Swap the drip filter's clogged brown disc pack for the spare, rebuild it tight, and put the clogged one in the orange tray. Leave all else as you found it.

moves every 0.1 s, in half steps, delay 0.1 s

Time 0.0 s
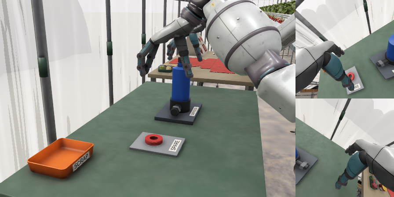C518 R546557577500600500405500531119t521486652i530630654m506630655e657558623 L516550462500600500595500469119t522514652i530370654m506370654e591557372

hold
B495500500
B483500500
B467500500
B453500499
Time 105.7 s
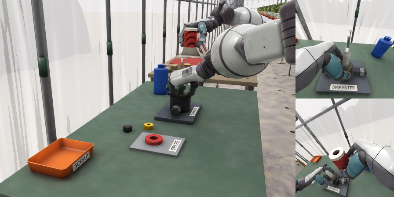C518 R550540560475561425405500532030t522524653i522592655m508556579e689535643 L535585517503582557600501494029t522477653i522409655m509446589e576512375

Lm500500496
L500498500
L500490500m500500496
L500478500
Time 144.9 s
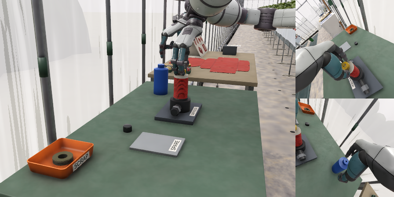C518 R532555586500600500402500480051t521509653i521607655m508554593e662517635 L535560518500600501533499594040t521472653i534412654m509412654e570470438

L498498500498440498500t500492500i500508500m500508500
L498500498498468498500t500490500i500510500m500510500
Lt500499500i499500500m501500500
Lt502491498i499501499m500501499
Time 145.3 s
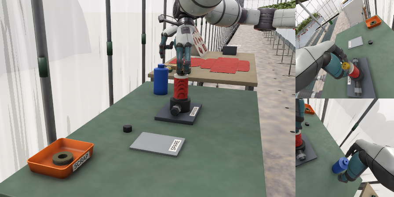C518 R532556585500600500402500480051t521509653i521607655m508554593e662517635 L535559518500600500497500600027t520467653i534420655m509420654e571471447

L502500500t503481494i498505497m500505496
L500500498500502500500t503474492i499511497m499510496
L500500498500516500500
L499498496500534500500t503475492i499512497m499510497e503484487
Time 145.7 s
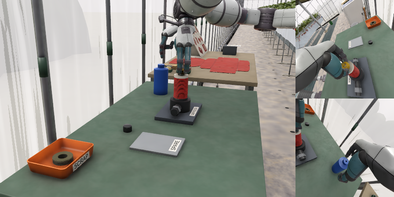C518 R532556586500600500402500480051t521509653i521607655m508554593e662517635 L535560518500600500499500600024t521464652i533420654m509420653e571471447

L499498496502566500500
L499500496502592500500e507462449
L499500496500606500500
L497500497500610500500e508466416
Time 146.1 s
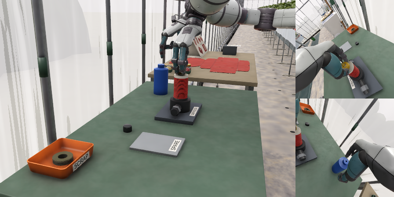C518 R532555586500600500402500480051t521509653i521607655m508554593e662517635 L535559518500600500548500587023t521465653i534420654m508421653e571466441

L497500497502610500500
L497500497502610500500e506490390
L497500497502610500500e509498383
L498500498502610500500
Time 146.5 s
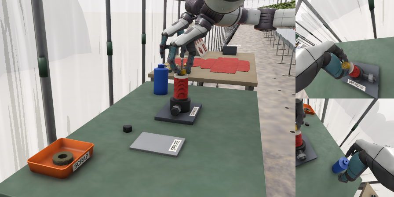C518 R532555586500600500402500480051t521509653i521607655m508554593e662517635 L535559518500600499593500536023t522465653i534420654m508422653e573462423

L498502498503606497500e511522383
L498502498503602497500
L498500498504590499500e515514421
L498500498504578499500t501475492e514504446
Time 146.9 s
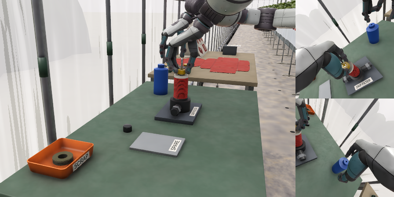C518 R532555585500600500402500480051t521509653i521607655m508554593e662517635 L535559518500600499589499454023t522465653i534420654m508422653e575465401

L498502500502570498500
L498502500502566498500
L498500500502560500500
L500500502504558499500e489564470
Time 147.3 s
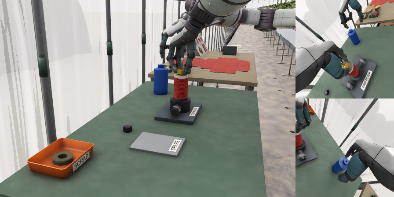C518 R532555586500600500402500480051t521509653i521607655m508554593e662517635 L535559518500600499556499417023t522464653i534420654m508421653e577467392

L500500502502558498500e481596471
L500500502502560498500e478620476
L500500502502564498500e476620493
L500500502502568498500
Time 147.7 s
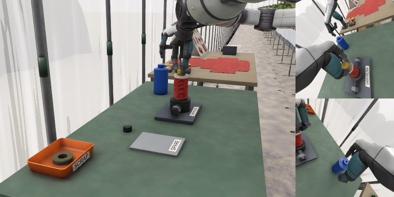C518 R532555585500600500402500480051t521509653i521607655m508554593e662517635 L535559518499600500517500402023t521464652i534420654m508421653e573485387

L502500502500572498500
L502500502500580498500
L502500502500586498500e476542569
L502500502500596498500
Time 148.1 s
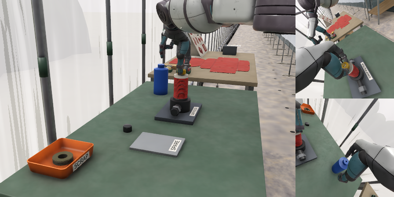C518 R532555586500600500402500480051t521509653i521607655m508554593e662517635 L535560518499600500471500404023t521464652i534420654m508421653e569501392

L503498503498602498500t501480494i498509497m501507497e475516610
L503498503498586498500t500492498i499504499m500503499
L503498503498560500500t501500500i500499500m499500500
L502498502498520500500t500500499m499499500
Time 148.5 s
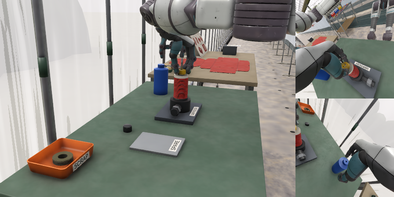C518 R532556586500600500402500480051t521509653i521607655m508554593e662516635 L535560518500600501415501447025t521466653i534420654m508421653e565506411

L502498500496480501500t500500499i500499500e502490483
L502500498496440501500t499499500i500499500m500498500
L502500498498410500500t500501500i500497500m500497500e518482406
L502500498500400500500t501503500i500494500m501494500
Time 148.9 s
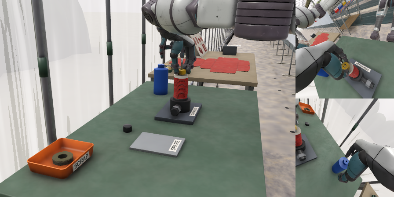C518 R532556586500600500402500480051t521509653i521607655m508554593e662517635 L535560518500600499429499430029t520468653i534419654m508419653e565506409

L502498498502402502500t502504500m501495501e525466410
L500498500502412502500i500497501m501496501
L500498500502422502500t500501501i500499501m501498501e522452444
L500502500502428502500
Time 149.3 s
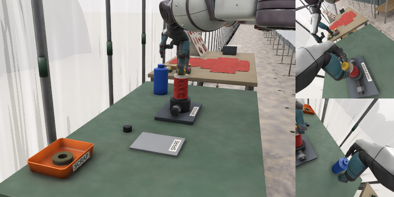C518 R532555585500600500402500480051t521509653i521607655m508554593e662516635 L535560518501600499488499401038t522472653i534413654m509414654e570499391

L500500500502432502500m500499500
L500498500502434502500m500499500e515444484
L500498500500436502500
L500498500500436502500e503486497
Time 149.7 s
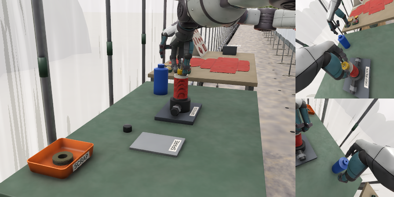C518 R532555585500600500402500480051t521509653i521607655m508554593e662517635 L535560518501600500536499407039t521472654i534413655m509412654e573488386

L500500500498432502500e493532504
L500502500498426502500e487546513
L498500500499422504500
L500498502499414504500
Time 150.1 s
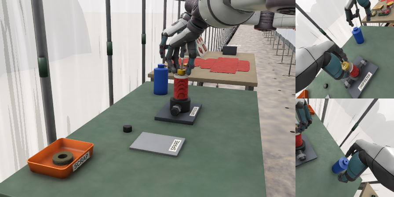C518 R532556585500600500402500480051t521509653i521607655m508554593e662517635 L535560518502600500577499436039t521472654i534413655m509412654e572491387

L501496504499404504500e479482572
L500498502498398502500e478478593
L498498502497394503500
L498498502497390503500e480494619
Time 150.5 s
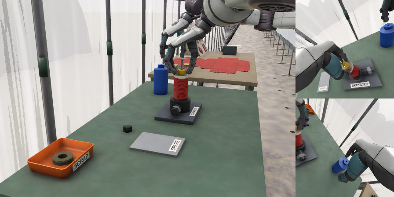C518 R532555586500600500402500480051t521509653i521607655m508554593e662517635 L535560518501600501600499500039t521472654i534413655m509412654e568489400

L502500502497390503500e489474623
L502498502496390501500e506424626
L500496502494392501500e521396629
L500494502494390501500e531398630
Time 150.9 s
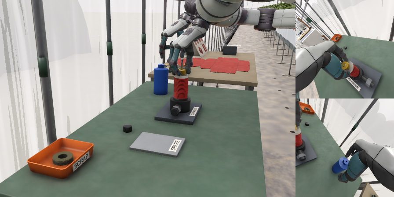C518 R532556585501600500402501480051t521509653i521607655m508554593e662517635 L535560518501600502570498571039t521472654i534413655m509412654e566483424

L500496500496392501500t500498500i500502500m500501500e532424616
L498496498496410501500t500494500i500505500m500504500e524458581
L496494499498434500500t500491500i500509500m500507500
L498498498498464500500t500494500i500506500m500510500
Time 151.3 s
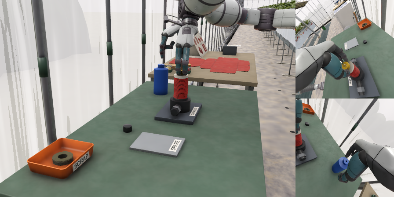C518 R532555586500600500402500480051t521509653i521607655m508554593e662517635 L535560518500600500508500600033t521468654i534416655m509415654e572467445

L498500498498486500500t500500499i500506499m500505500
Lt501501499i500501499m500505500
L500500500t502489498i499505499m500502499
Lt503477495i498509498m499507497
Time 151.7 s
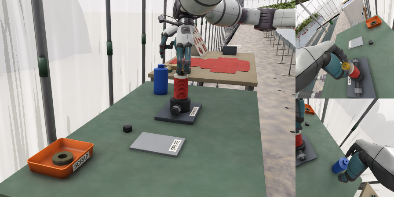C518 R532555586500600500402500480051t521509653i521607655m508554593e662517635 L535560518500600500497500600027t520469653i534421654m509421655e572469448

Rt500498500i501503500m500500503 Lt504468491i498514496m499511495
Rt500492501i503510501m499502521
Rt500484500i506513501m498526548 Lt504470490i498515495m500513495
Rt501481499i507518499m498554554
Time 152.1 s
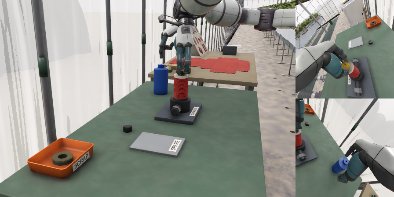C518 R532555586500600500402500480060t521504654i523614655m508554606e662517635 L535560518500600499497501600023t520465653i534421655m509421654e572469448

Rt501485498i506513498m499565539
Rm499551514
Rm500528501
Rm500512499
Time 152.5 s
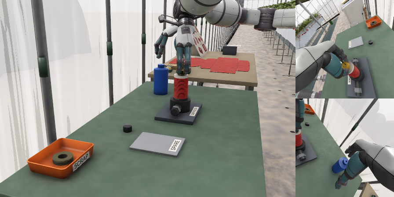C518 R532555586500600500402500480118t522486652i530628654m506623655e662517635 L535560518500600500497500600023t520465653i534421655m509421654e572469448

Rt500501500i500499500m500499500 L500500498500502500500
R488500503t500504501i500496500m500492500 L500500498500512500500
R471500507t500507501i500494500m500489500 L500500498500528500500
R450506513t499509501i500495499m500496500 L498500498502560500500e506472472
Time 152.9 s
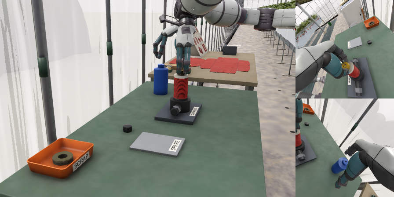C518 R530555586500600500402500480113t522488652i530621656m506623654e661517635 L535560518500600499503501600023t520465653i534421655m509421654e572468448

R436514516m500496500 L498500498502590500500t503471491m499512495
R449524511t499506500i500501499 L498500498500604500500e508462435
R475532506t500502500i500501500m500499500 L498500498500606500500
R493526504t500508501i500495500m500497500 L500500498500586500500
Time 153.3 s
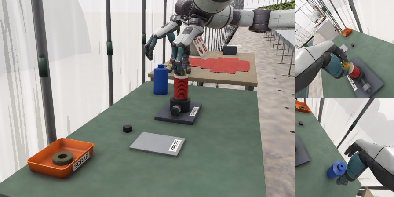C518 R520559589501600500402501480100t521498653i530618655m506618654e653518630 L535560518500600499562500578023t520465653i534422655m509421654e573462439

Rt500501500i500498500m500499500 L500500498502558500500t504472491i498513496e491518432
L498500498502542500500
L498500498502536500500
Rt500498500 L498500500502536502500
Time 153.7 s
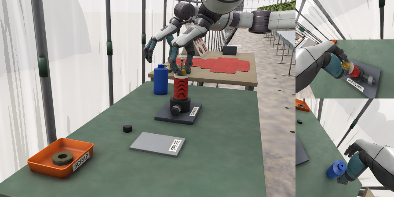C518 R519561589500600500402500480095t521500653i530616655m506617654e653520630 L535560518501600499587500549023t520465654i535422655m509422654e572463426

L498502500502538500500t503473491m499511495
L498502498502560500500e504506436
L498502498502588500500i497513496
L498502498502602500500t504471491i497514496e511520393
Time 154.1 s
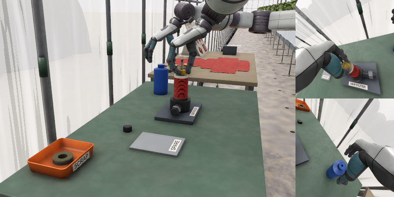C518 R520561589500600500402500480098t521498653i530617655m506617654e653520630 L535560518500600499600500510023t520465653i535422655m508422654e572464416

L498502498502602498500
L498502500502592498500t503470490m500512495e513522419
L498502500504578499500
L498502500502568498500t502471490
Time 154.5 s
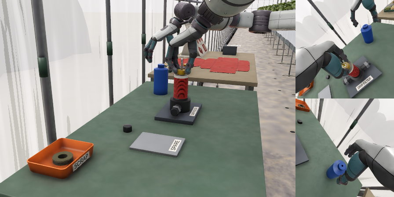C518 R519561589500600500402500480098t521498653i530617655m506617654e653520630 L535560518500600499582499443023t521465653i534421655m509422654e575468397

L500502500502564498500e505518466
L500502500502562498500
L500502500502560498500
L500502502502558498500e485580479
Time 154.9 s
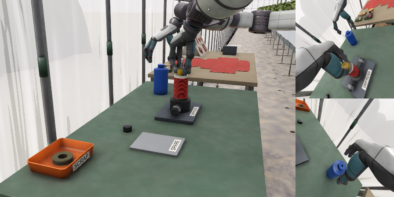C518 R519561589500600500402500480098t521498653i530617655m506617654e653520630 L535560518499600499548500413023t521465653i534421655m509422654e576472390

L500502502502560498500e480612482
Re500502500 L500500502502564498500t503472491m500511495e478620495
L500500502500566498500
L500500502500570498500
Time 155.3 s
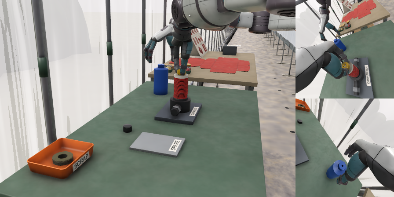C518 R519561589500600500402500480098t521498653i530617655m506617654e653520630 L535560518500600500506500400023t520465653i534421655m509421654e572492386

L502500502500578498500
L502500502500586498500e476542569
L500500502500596498500
L500500502498602498500t503476493i498512496m499510496e476518606
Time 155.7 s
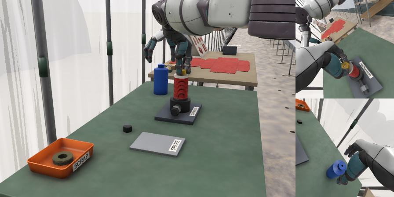C518 R519561589500600500402500480098t521498653i530617655m506617654e653520630 L535560518500600501450500413023t520465653i534421655m509421654e568504396

L502500502498588500500t501490498i499505499m500504499
L502498502498564500500t500501500i499500500m501500500
L502498502498524500500i500499500m500499500
L502500502496484501500m500499500e502492489
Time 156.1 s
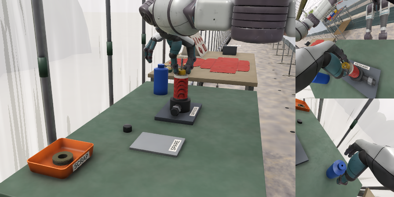C518 R519561589500600500402500480098t521498653i530617655m506617654e652520630 L535560518500600502412501453026t521467654i534421655m510421654e564507413

L500500498496444501500t499499500i500499500m500498500
L500500498498412500500t500501500i500497500m500497500e515484413
L500500498500400500500t501504500i500492500m500494500
L502498498502402502500t502506499i500491499m500493500e525468408
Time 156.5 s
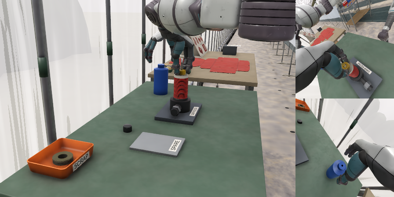C518 R519561589500600500402500480098t521498653i530617655m506617654e653520630 L535560518500600499442499419030t519469654i534418655m509418654e566505404

L502500500502412502500t501504499i500495499m500495500
L500498502502422502500t501501500e521454446
Re502496502 L500502500502428502500
L500500500502430502500
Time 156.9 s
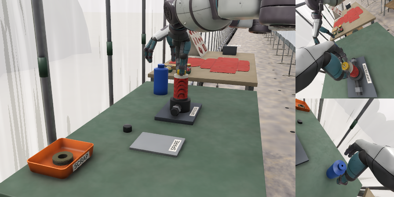C518 R520561589500600500402500480098t521498653i530617655m506617654e653520630 L535560518500600499499499400041t521473653i534412654m509412654e570498389

L500496500502434502500
L502500500500436502500t500499500
L500500500500436502500e503486497
L500500500500430502500e495514507
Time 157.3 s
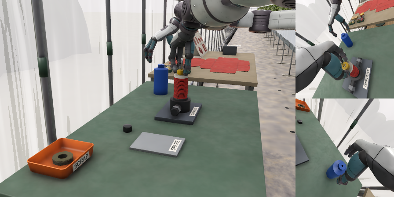C518 R520561589500600500402500480098t521498653i530617655m506617654e653519630 L535560518501600500546499411040t521472653i534412654m509412654e573487386

L498500500500424502500
L498498500498420502500
L500498502498414502500
L502500502498406502500e480480576
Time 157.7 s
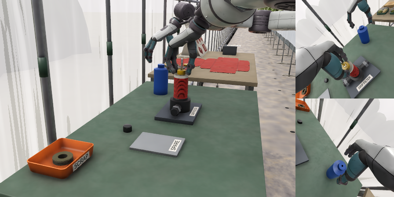C518 R519561589500600500402500480098t521498653i530617655m506617654e652519630 L535560518501600500585499448040t521472653i534412654m509412654e572489389

L500500502497398503500
L498498502497394503500e478484612
L498500502497390503500i500501500
L500498502497390503500e488484620
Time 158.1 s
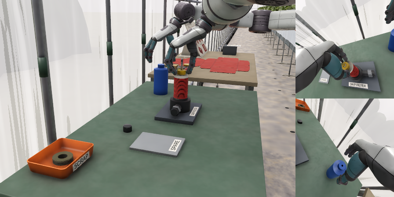C518 R520561589500600500402500480098t521498653i530617655m506617654e653519630 L535560518501600501600498509040t521472653i534412654m509412654e568486406

L502500502494392501500e502448627
L500496502494392501500e519408631
L500494502496390501500e529406629
L500494502496390501500t500498500e530432614
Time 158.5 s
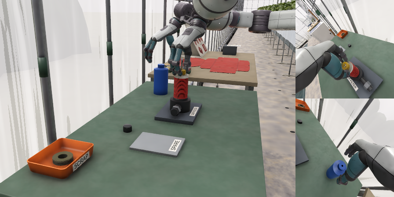C518 R519561589500600500402500480098t521498653i530617655m506617654e652519630 L535560518500600501555499583039t521472653i534413654m509412654e567477430

L498496500496410501500t500495500i500503501m500504501e518474580
L498498500498436500500t500492499i500507500m500508500
L498500498498464498500t500495500i500510500m500510500
L500500498498486498500t500499500i500506500m500506500
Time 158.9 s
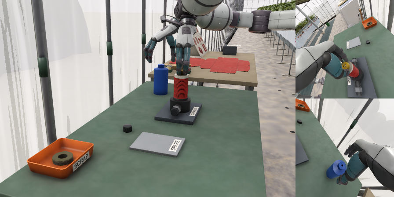C518 R520561589500600500402500480098t521498653i530617655m506617654e653519630 L535560518499600501504499600032t521468653i534415655m509416655e571469446

L500498500t501501500i500505500m499500500
Lt502492498i499503499m499504498
Rm500499500 L500500500500502500500t502481495i498507497m499508496
R501508496t500503500i500498500m500497500 L500500500500512500500t502479494i498508497m500510496
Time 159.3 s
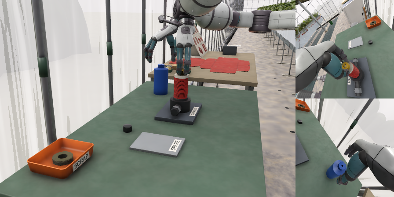C518 R520561589500600500402500480098t521498653i530617655m506617654e653519630 L535560518500600500498500600026t521467653i534421655m509421654e571470447

R502518491t501505501i500497500m500498500 L500498500500528500500t502479494i498509497
R503532493t501500500i500501500 L500498500502560500500t502481495e505474476
R501546496t500501500i500499500 L500498500502588500500
R502554498t500508500i500494500m500496500 L500500498500604500500t501480495e508460437
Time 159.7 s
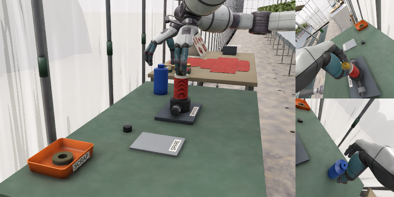C518 R520566588500600500402500480094t522501654i530616655m506615654e653521630 L535560518501600500529500596024t521465653i533421654m509421654e571468445

R500554500t500498500i500501500m500499500 L498500498500608500500t501477494i499511497m499510497
R500546502t500499500i501500500 L500500498502608500500t502474492i499512496m499511496
R500536500t500498499i500500499m500499500 L498500498502608500500t502473491i498513496m499512495e494520380
R498520498t500505499i500494499m500495500 L498500498502608500500
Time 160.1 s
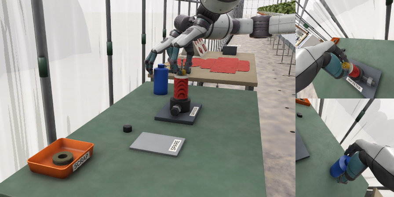C518 R520577588500600500402500480092t521502654i530614655m506613654e653526629 L535560518501600499588500547023t521465653i534421654m508421654e572462429

Rt500508500i500492500m500491500 L498500498504608499500m500512495e506524378
Rt500510500i500490500m500489500 L498500498504606499500
Rt500511500i500489500m500489500 L498500498504602499500e514526397
Rt500510500i500489500m500489500 L498500498503590497500e515516421
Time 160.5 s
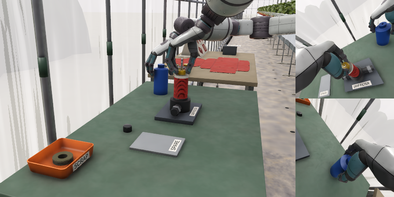C518 R520578588500600500402500480072t522511653i530604654m506603654e653527629 L535560518500600498596500472023t521465653i533421654m508422654e573467405

Rt500510500i500489500m500501500 L498500498503576497500e516502443
Rt500505500i500498500m500499499 L498500498503568497500
Rt501517498i500493499m500496498 L498500498502564498500e505516468
Rt502527496i499485498m500490498 L498500500502560498500t500474492
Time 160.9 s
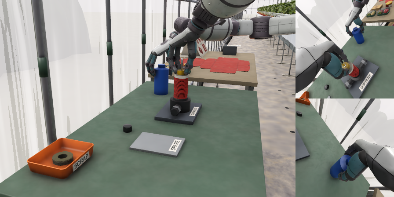C518 R520578588500600500402500480066t521514654i530599655m506601655e653527629 L535560518499600499570500429023t521465653i533421654m509422654e576469393

Rt502527496i499483498 L498500500503558497500
Rt501529495i499480497m500487498 L498500502503558497500e486582472
L498500502502560498500e479612480
L498500500501562496500e478612495
